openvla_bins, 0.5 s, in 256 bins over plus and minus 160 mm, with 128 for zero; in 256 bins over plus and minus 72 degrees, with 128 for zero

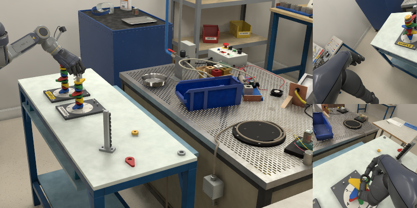R -358 -140 1987, 21 69 69, 84 24 -49, 11, tips 18 28 107, 18 64 108, 6 44 68, -10 41 60, -22 40 54. L -737 -257 1853, -2 91 41, 5 41 -91, 96, tips 15 12 123, 21 -106 124, 4 -106 125, -13 -107 122, -28 -104 102. Base. Camera 886, 2 -91 -41

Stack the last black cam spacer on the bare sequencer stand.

128 146 136 128 128 128 0 128 128 128 128 128 128 128 128 128 128 128 128 128 128 128 128 128 128 128 128 128 255 128 128 128 128 128 128 128 128 128 128 128 128 128 128 128 128 128 128
